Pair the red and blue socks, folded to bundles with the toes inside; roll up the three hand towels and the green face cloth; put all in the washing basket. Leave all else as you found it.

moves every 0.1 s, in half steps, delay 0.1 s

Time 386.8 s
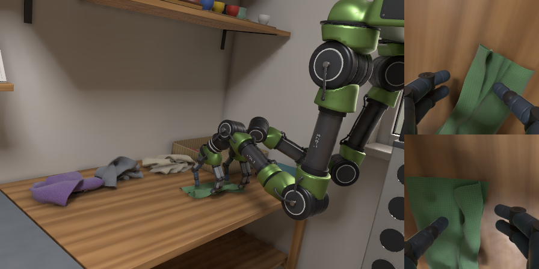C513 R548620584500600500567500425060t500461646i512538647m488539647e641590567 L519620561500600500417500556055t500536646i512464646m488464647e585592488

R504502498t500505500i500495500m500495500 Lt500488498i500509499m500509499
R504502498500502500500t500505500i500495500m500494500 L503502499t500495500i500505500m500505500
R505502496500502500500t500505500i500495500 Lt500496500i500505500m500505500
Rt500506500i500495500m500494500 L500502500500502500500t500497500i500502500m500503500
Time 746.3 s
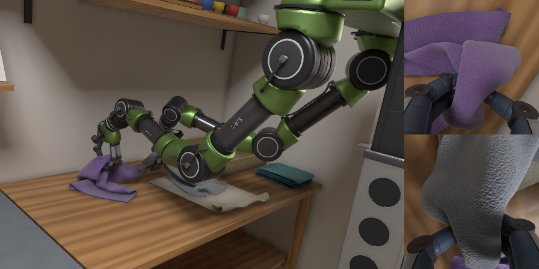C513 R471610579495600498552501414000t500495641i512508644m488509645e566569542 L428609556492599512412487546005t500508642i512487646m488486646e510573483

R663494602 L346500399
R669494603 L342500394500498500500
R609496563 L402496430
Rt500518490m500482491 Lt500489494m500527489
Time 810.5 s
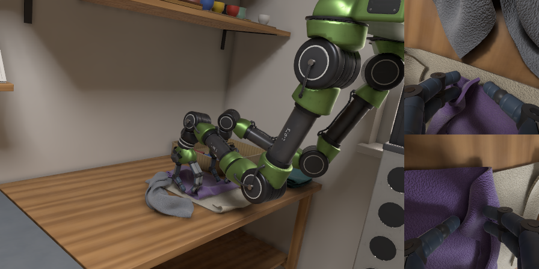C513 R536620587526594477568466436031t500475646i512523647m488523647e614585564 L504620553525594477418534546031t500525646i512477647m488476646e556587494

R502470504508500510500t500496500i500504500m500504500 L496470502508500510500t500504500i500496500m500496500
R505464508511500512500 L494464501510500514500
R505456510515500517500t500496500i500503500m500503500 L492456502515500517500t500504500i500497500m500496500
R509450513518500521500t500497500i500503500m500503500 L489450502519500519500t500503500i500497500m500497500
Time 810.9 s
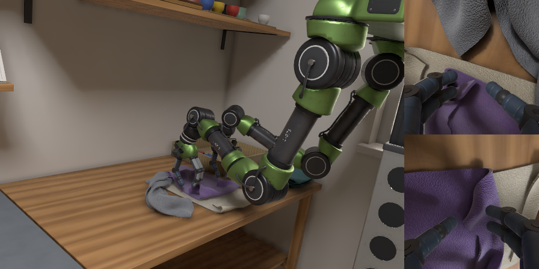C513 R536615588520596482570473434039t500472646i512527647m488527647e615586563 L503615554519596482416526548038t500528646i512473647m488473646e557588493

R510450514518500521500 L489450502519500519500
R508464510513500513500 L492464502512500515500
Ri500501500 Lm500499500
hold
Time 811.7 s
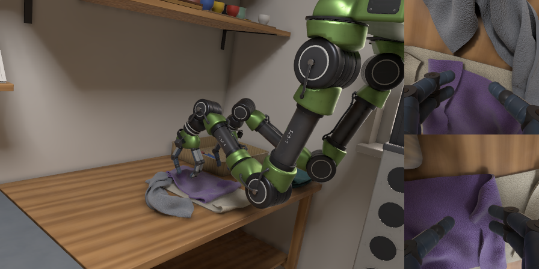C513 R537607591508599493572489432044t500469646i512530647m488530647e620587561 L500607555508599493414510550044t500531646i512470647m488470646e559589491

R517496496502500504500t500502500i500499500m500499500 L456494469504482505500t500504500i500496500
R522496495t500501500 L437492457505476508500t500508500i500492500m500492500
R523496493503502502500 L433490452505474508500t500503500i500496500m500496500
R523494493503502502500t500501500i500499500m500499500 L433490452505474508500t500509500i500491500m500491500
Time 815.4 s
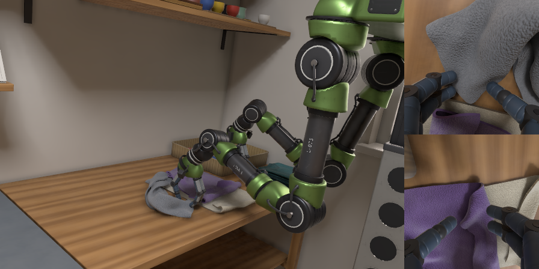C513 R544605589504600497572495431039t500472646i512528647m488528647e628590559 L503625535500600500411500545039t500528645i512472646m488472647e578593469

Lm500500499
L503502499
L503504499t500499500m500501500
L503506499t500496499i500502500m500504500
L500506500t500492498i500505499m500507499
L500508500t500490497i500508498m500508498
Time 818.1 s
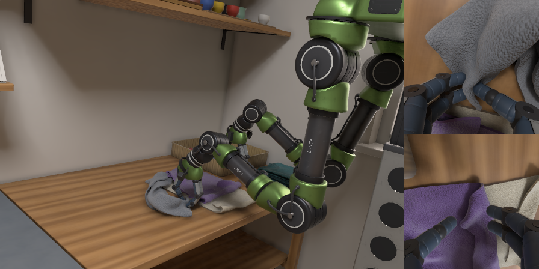C513 R544605589504600497572495431039t500472646i512528647m488528647e628590559 L503626535500600500411500545006t500510642i512485644m488489644e578593469

L501506498t500502502i500501501m500499501
Lt500501501i500502500
Lm500500501
L501506498t500499500i500503500m500502500
Lt500493498i500507499m500507498
Lt500488495i500511497m500511496
Lt500483492i500516495m500514494
Lt500483491i500517494m500515494
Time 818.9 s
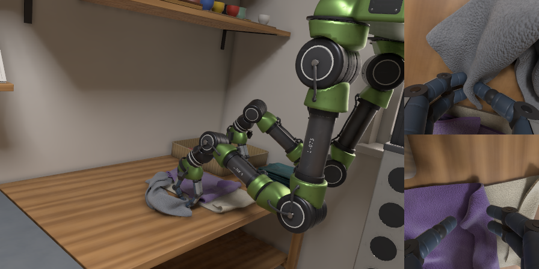C513 R544605589504600497572495431039t500472646i512528647m488528647e628590559 L503626535500600500411500545005t500510642i512486645m488490645e578592469

Lt500483491i500516494m500515493
L503504499t500483491i500516494
Lm500515493
L501506498
hold
Lt500482491
hold
Lm500516493
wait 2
L501494498
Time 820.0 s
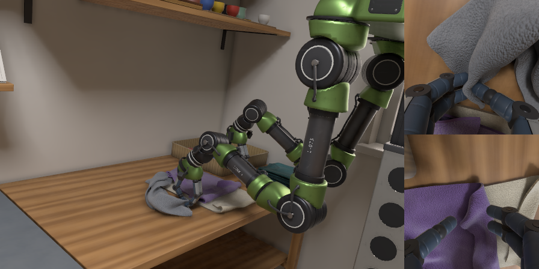C513 R544605589504600497572495431039t500472646i512528647m488528647e628590559 L503626535500600500411500545001t500508642i512489645m488491645e578592469

L501480498
L499468497
L497460498i500515493
L496456495502500501500i500515493
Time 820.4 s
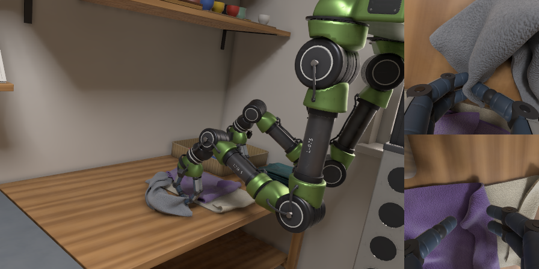C513 R544605589504600497572495431039t500472646i512528647m488528647e628590559 L502624535500600500411500545001t500508642i512490645m488491645e577593469

L493452493502498501500
L488450492502496501500
L487448491502494504500
L487448491502494504500
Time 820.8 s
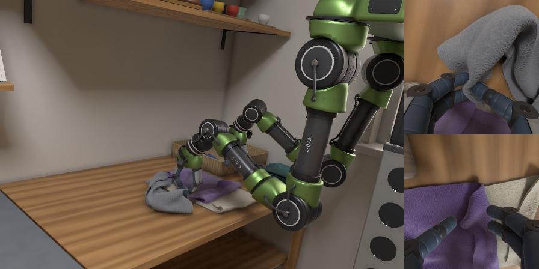C513 R544605589504600497572495431039t500472646i512528647m488528647e628590559 L501615534499600501410499544001t500508642i512490645m488491645e576593471

L489452491t500482490
L492466495502496501500
hold
L501494498
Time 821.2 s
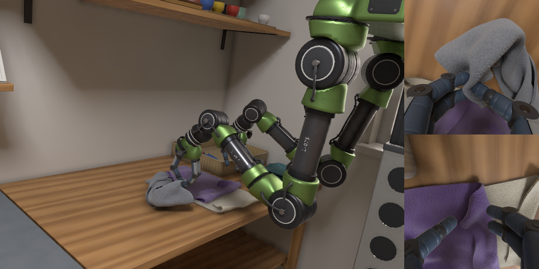C513 R544605589504600497572495431039t500472646i512528647m488528647e628590559 L498608533498600503409497541001t500508642i512490645m488491645e573592473

hold
hold
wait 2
L477474507506498506500
L452450512511496512500
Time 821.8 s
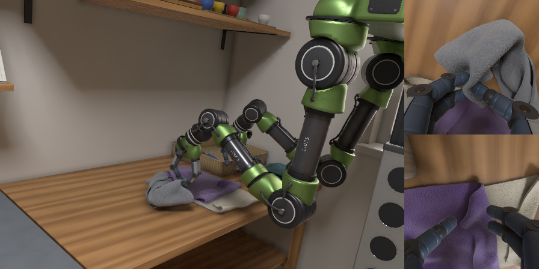C513 R544605589504600497572495431039t500472646i512528647m488528647e628590559 L498607533498600503409497541001t500508642i512490645m488491645e573592473

L433432516515496517500
L428430516515494517500
L428428516514494519500
L430428517516494520500
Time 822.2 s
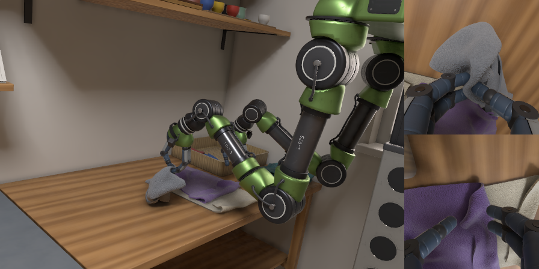C513 R544605589504600497572495431039t500472646i512528647m488528647e628590559 L488598536490599510408487538000t500508642i512490645m488491645e567592478

L430428520517494518500
L433428523517494518500
L435430534515496517500
L439432544513500518500
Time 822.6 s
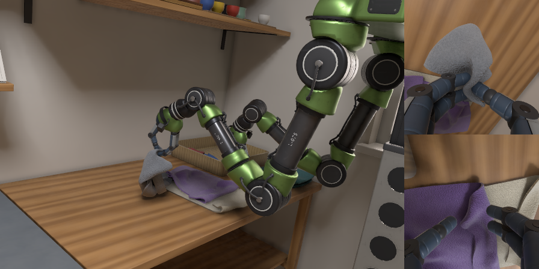C513 R544605589504600497572495431039t500472646i512528647m488528647e628590559 L474584540478596520409473532000t500508642i512490645m488491645e558590483

L440432552513502518500
L444434557513504518500
L445434560514502516500
L447434561514502516500m500516493
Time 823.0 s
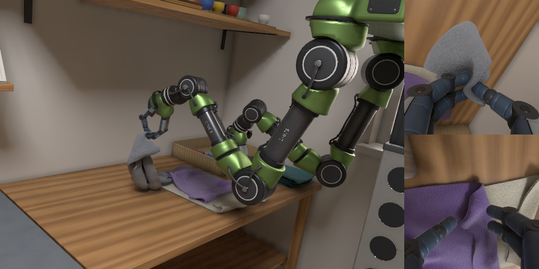C513 R544605589504600497572495431039t500472646i512528647m488528647e628590559 L464574548470592526412463531000t500508642i512491644m488491645e549587490

L446436563513502518500
L446440563513504518500
L445450567512504515500
L446458570509504513500
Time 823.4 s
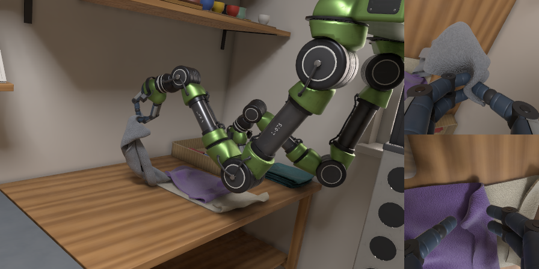C513 R544605589504600497572495431039t500472646i512528647m488528647e628590559 L453562560462586534417452529000t500508642i512491644m488492645e541582497

L445466574507502512500
L444470576505502510500
L446474577506502509500
L449476572506504509500
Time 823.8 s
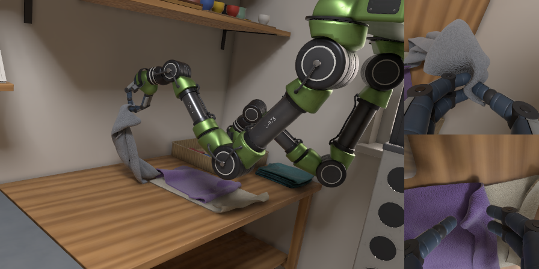C513 R544605589504600497572495431039t500472646i512528647m488528647e628590559 L443557574457582538421446528000t500508642i512491644m488492645e534576504

L466482549
hold
hold
L503498499501500503500
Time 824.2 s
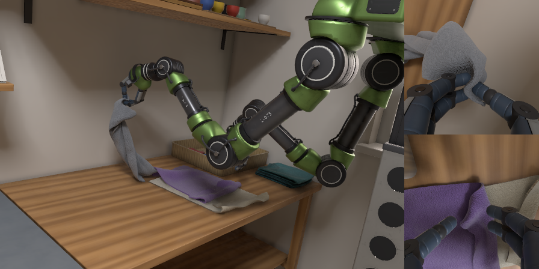C513 R544605589504600497572495431039t500472646i512528647m488528647e628590559 L437554582456580540423443528000t500508642i512491644m488492645e529570510

hold
hold
hold
hold
hold
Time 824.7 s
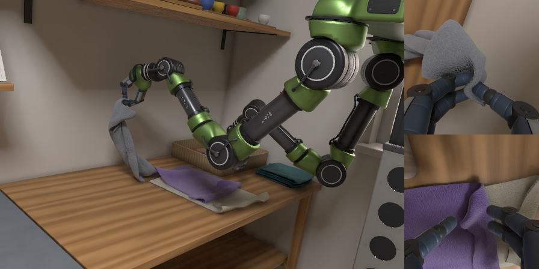C513 R544605589504600497572495431039t500472646i512528647m488528647e628590559 L437554582455580540423442528000t500508642i512491644m488492644e529570509

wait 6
L486500507
L471504515502500501500
L460506522
L457506522
L458508518502500501500
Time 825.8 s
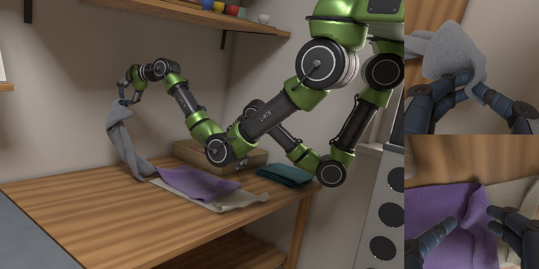C513 R544605589504600497572495431039t500472646i512528647m488528647e628590559 L433555584455580540423442528000t500508642i512491644m488492644e527568511

L462510511
L467518496501498498500
L472524480499494494500
L478530467498492492500
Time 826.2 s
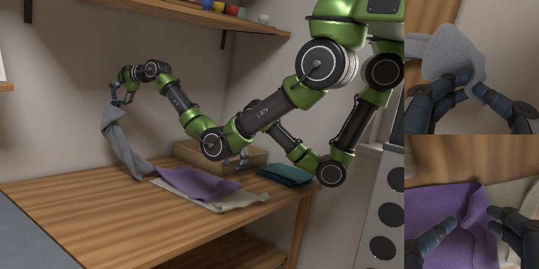C513 R544605589504600497572495431039t500472646i512528647m488528647e628590559 L426557587455579541423442528000t500508642i512491644m488492644e524565512

L481534459498492489500
L483536456496492488500
L481536455496494488500
L483536456495494490500
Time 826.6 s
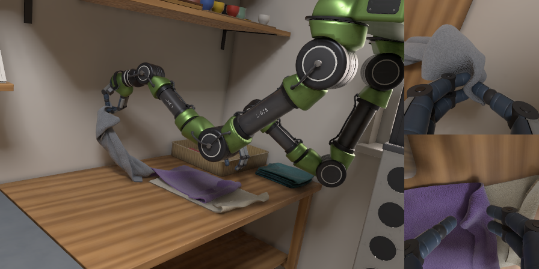C513 R544605589504600497572495431039t500472646i512528647m488528647e628590559 L422563581458582538419447525000t500508642i512491644m488492645e522565509

L485534457495494490500
L491522470497494493500
hold
hold
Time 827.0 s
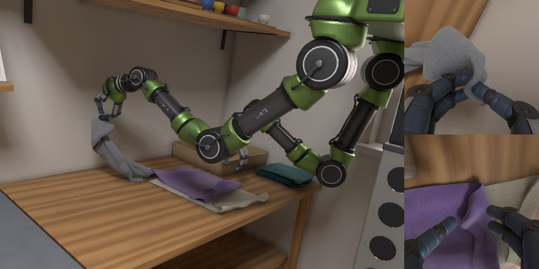C513 R544605589504600497572495431039t500472646i512528647m488528647e628590559 L419570574462586534415453523000t500508642i512491644m488492645e521565507

hold
L503498499
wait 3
L501512484498498496500
L501526469497496493500
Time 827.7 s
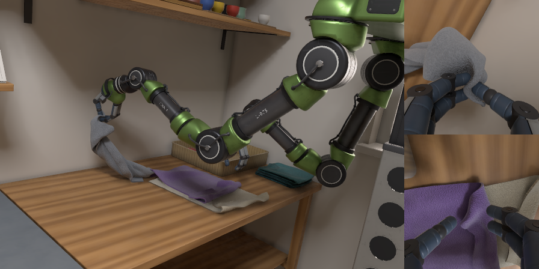C513 R544605589504600497572495431039t500472646i512528647m488528647e628590559 L418571572463586534414454522000t500508642i512491644m488492645e521566507

L499538457496494491500
L499540454495492490500
L498540451495492490500
L497540453495492490500
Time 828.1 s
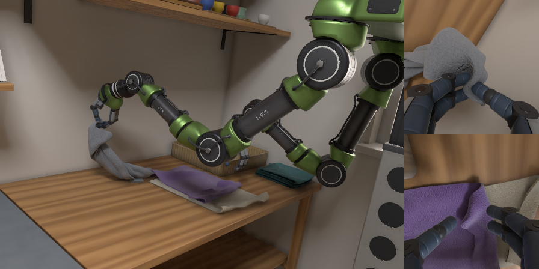C513 R544605589504600497572495431039t500472646i512528647m488528647e628590559 L418576566466589531411459521000t500508642i512491644m488492645e521567504

L499540454495492490500
L499540454495492490500
L500540452495492490500
L500540452495492490500
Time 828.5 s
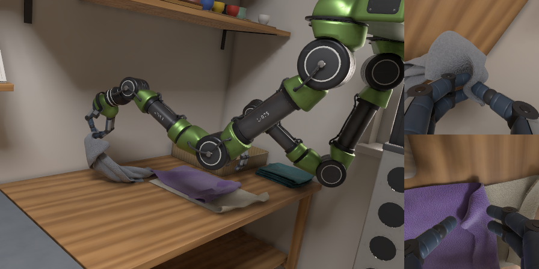C513 R544605589504600497572495431039t500472646i512528647m488528647e628590559 L417584558470592526408465518000t500508642i512491644m488492645e521569501

L499540454495492490500
L499540454495492490500
L502542456495492490500
L504542457493490488500
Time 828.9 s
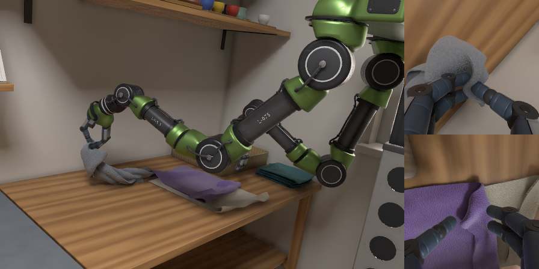C513 R544605589504600497572495431039t500472646i512528647m488528647e628590559 L416591550475594523405472514000t500508642i512491644m488492645e521570498

L505544458493490488500
L505546458493490488500
L506546457493490488500
L506546457490490489500
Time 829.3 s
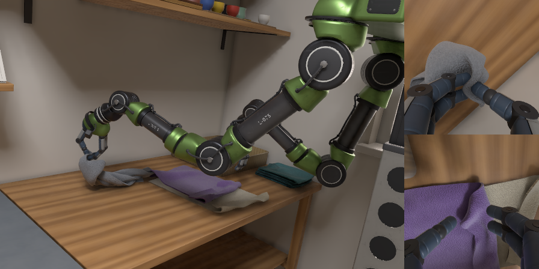C513 R544605589504600497572495431039t500472646i512528647m488528647e628590559 L417599543481596518403479510000t500508642i512491644m488491645e521571496

L505546458490488489500
L505546458491490487500
L505546458493490488500
L506542461493490488500
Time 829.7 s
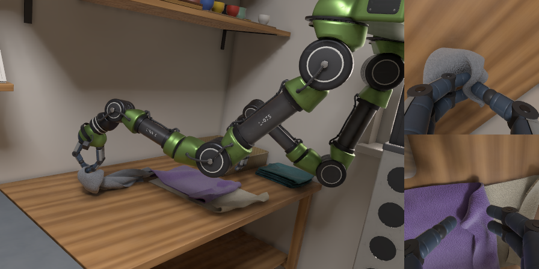C513 R544605589504600497572495431039t500472646i512528647m488528647e628590559 L417608535487598512401486504000t500508642i512491644m488491645e521571494

L506528473
hold
L503502495
hold
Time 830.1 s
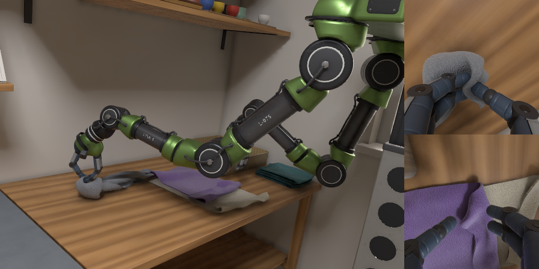C513 R544605589504600497572495431039t500472646i512528647m488528647e628590559 L418614530491599509400491500000t500508642i512491645m488491645e520571493

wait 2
L504498500t500484492i500513494m500514493
L504500500t500495498i500504498m500505498
L507502500t500508502i500494501m500494501
L507502500t500511504i500492502m500491502
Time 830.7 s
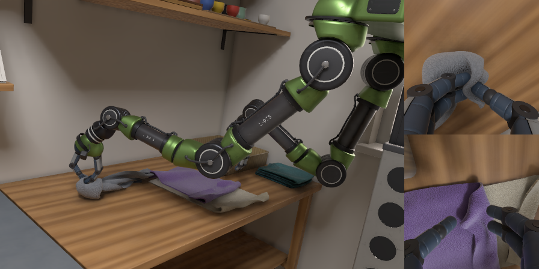C513 R544605589504600497572495431039t500472646i512528647m488528647e628590559 L418615530491599509400491500001t500508642i512490645m488490645e520571493

L507502500t500516503i500488501m500487501
L507500500499500502500t500510502i500493501m500492501
L509498501t500508500i500493500m500493500
L509492501t500503500m500496500
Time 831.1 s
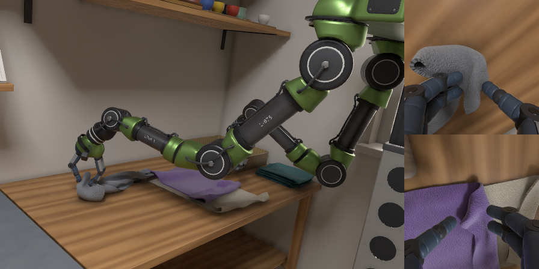C513 R544605589504600497572495431039t500472646i512528647m488528647e628590559 L419615530491599508400491500026t500523646i512480646m488479647e521572493

L512478503498502499500t500503500i500495500m500495500
L514464504498504499500t500503500i500495500m500495500
L519450507498504499500t500504500
L524444511498506499500
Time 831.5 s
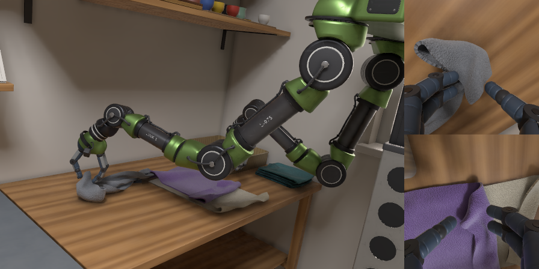C513 R544605589504600497572495431039t500472646i512528647m488528647e628590559 L420612530491599508400491501035t500526645i512475646m488474647e522572493

L533440519497510498500
L543442525497514498500
L552442533495516497500
L559444538495516497500
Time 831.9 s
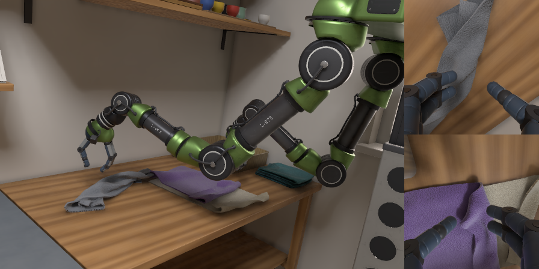C513 R544605589504600497572495431039t500472646i512528647m488528647e628590559 L426602534493600506401492508040t500529645i512473646m488472647e523573494

L561442539495516497500
L561444539497518498500
L561444539497518498500
L557448537498516496500
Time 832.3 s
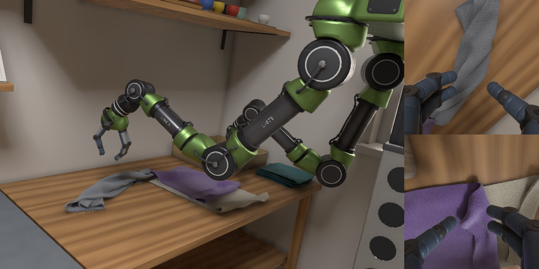C513 R544605589504600497572495431039t500472646i512528647m488528647e628590559 L436592540494600504402493518040t500529645i512473646m488472647e526574497

L542462527498512496500
L523480512
hold
hold
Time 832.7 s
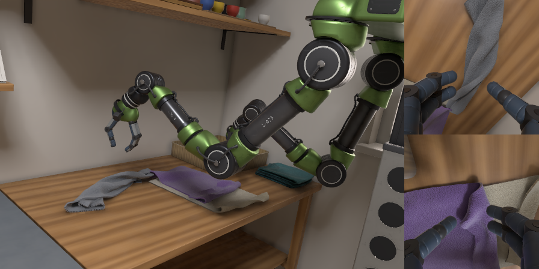C513 R544605589504600497572495431039t500472646i512528647m488528647e628590559 L443587544496600503403495524040t500529645i512473646m488472647e527574499

hold
R513500491m500499500 L535502497500504500500
R521500485501502503500t500501500 L570508495500508500500t500499500m500501500
R528502478502502504500i500499500 L597512493499512502500
R530502476502502504500 L605512491499512502500
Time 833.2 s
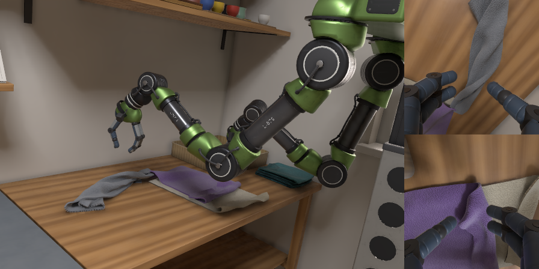C513 R545605588503600497572495431039t500472646i512528647m488528647e630590558 L447587544496600503404496527040t500529645i512473646m488472647e530576498

R530502476502502504500m500499500 L605512491500512500500
R528502478503502502500t500501500 L604514493500512500500
R528502478503502502500t500505499i500497500m500497500 L603514495500512500500i500501500
R528502478503500502500t500501500i500498500m500498500 L604514493498512499500
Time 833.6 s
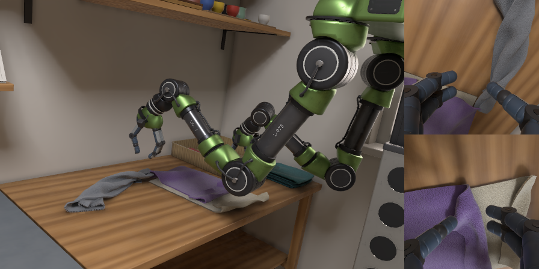C513 R550606584501600499571498430037t500473646i512527647m488527647e636591556 L465590543495600504406494534038t500528645i512473646m488473647e543584494

R528504478502500504500t500503499i500497499m500497499 L602514492498512499500
R528504478502502504500t500499500i500499500m500499500 L601516491498512499500
R530506476502502504500i500500501m500500501 L599522490500514500500
R528506475502502504500i500500501m500500501 L597528489500514500500
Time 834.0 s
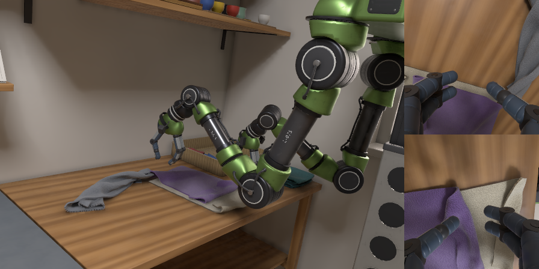C513 R555607580499600500571501429032t500475645i512524646m488524646e642592554 L483592541495600503409494540038t500528645i512473646m488473647e555589488

R529510473503502502500 L594532487502514501500
R529510473503504502500 L591534487502514501500
R529510473 L591536484502514501500
R531510474502504504500 L590536486500514500500
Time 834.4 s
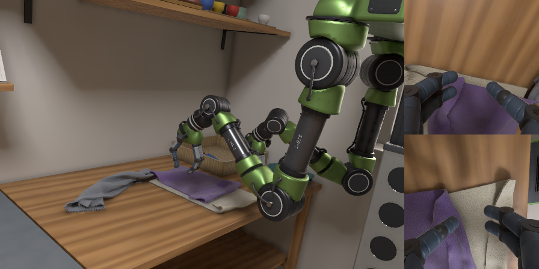C513 R559608576497600502569504428033t500474645i512525647m488525647e649593553 L499598540495600504412493548038t500528645i512473646m488473647e568592478

R529510473 L591536484500514500500
R531510474502502504500 L590536486500512500500
R529510473502502504500 L591536484502512501500
R531510474i500499499m500499499 L591536484502514501500
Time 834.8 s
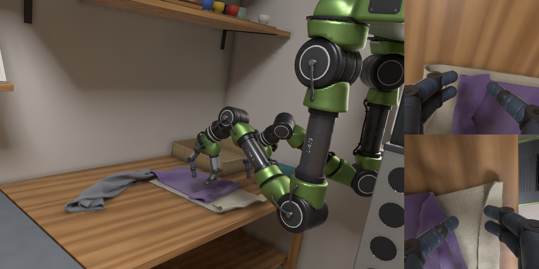C513 R564610572496600504568506427033t500474645i512524647m488525647e657592552 L515604537494600505417493555038t500528645i512473646m488473647e579592466

R529510473502504501500t500501500 L591536484502514501500
R527510477503504502500 L585534486502514501500
R520506484 L559524490
R511504490 L532512494
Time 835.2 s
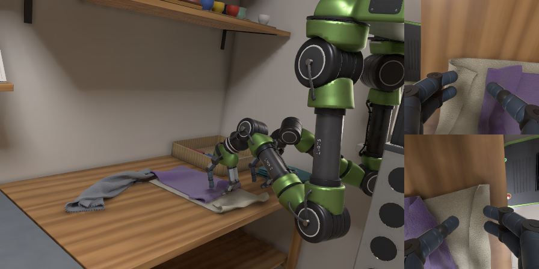C513 R569612567494600505567508426031t500475645i512523646m488523646e663592553 L530610535493600506421491561038t500528645i512473646m488473647e587590452

hold
hold
L500500500
hold
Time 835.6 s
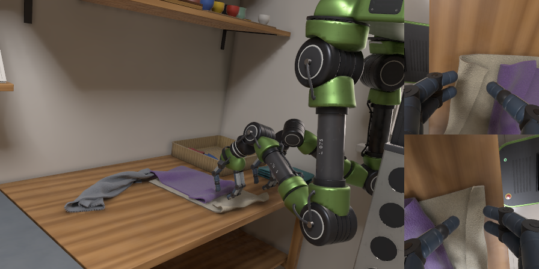C513 R570612566494600506566509426031t500475645i512523646m488523646e665591553 L534612534494600506423491563038t500528645i512473646m488473647e587589448

hold
R504514493498500499500 L507516497
R508530488t500503499i500498500m500498500 L510532495
R511542483t500502500 L514544493
